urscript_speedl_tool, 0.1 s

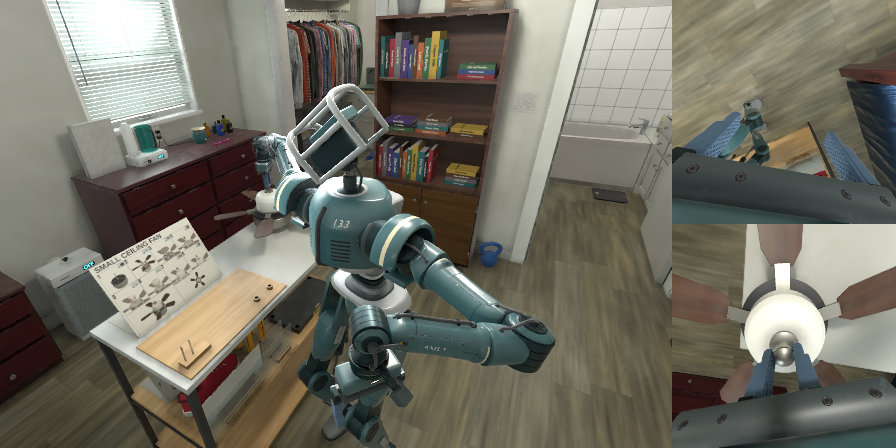R -363 671 1606, 1 100 0, -9 0 -100, 25. L 37 643 414, 0 100 -1, -93 -1 -36, 110. Base. Camera 906, -2 49 87, 100 4 0

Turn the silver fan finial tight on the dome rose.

speedl(in_tool([0.000, 0.001, -0.010, 0.00, 0.05, 1.71]), a=5) # right
rq_move(254) # right
speedl(in_tool([0.000, 0.000, 0.000, 0.00, 0.00, 0.00]), a=5) # left
rq_move(0) # left
set_base([0.000, 0.000, 0.00])
